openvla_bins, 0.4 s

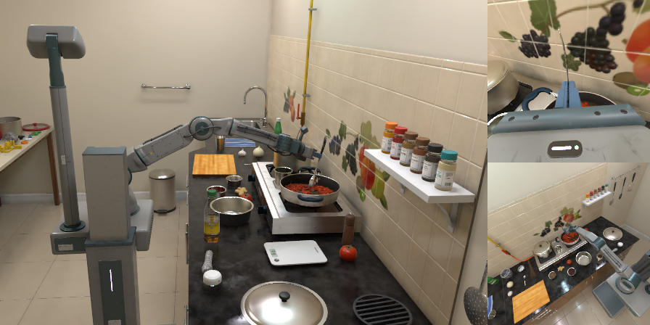R 339 -32 1907, 77 22 60, 53 28 -80, 1. Base. Camera 861, 3 -95 -31

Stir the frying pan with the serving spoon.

62 131 114 128 128 128 0 128 128 128
